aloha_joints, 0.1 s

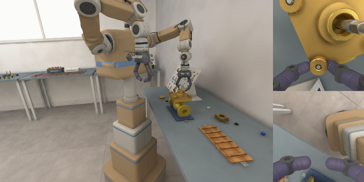R joints 132 35 -116 124 -71 27 9, 326 -248 316, 0 0 -100, -97 23 0, 18, tips 0 -18 131, 0 17 131. L joints 110 12 -131 103 -50 11 -155, 375 169 159, 0 0 -100, -89 -45 0, 21, tips 0 19 145, 0 -18 146. Torso joints 638. Base. Camera 724 -771 504, -61 72 -34, 77 63 -5
[1.928, 0.206, -2.293, 1.804, -0.872, 0.198, -2.705, 0.17, 0.000, 0.019, 0.145, 0.000, -0.018, 0.146, 2.299, 0.614, -2.026, 2.158, -1.239, 0.473, 0.149, 0.15, 0.000, -0.018, 0.131, 0.000, 0.017, 0.131, 0.638, 0.000, 0.000, 0.000]

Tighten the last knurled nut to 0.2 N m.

[1.930, 0.200, -2.300, 1.801, -0.867, 0.205, -2.752, 0.04, 0.000, 0.009, 0.142, 0.000, -0.004, 0.140, 2.299, 0.614, -2.026, 2.157, -1.240, 0.474, 0.148, 0.15, 0.000, -0.019, 0.131, 0.000, 0.017, 0.131, 0.638, 0.000, 0.000, 0.000]
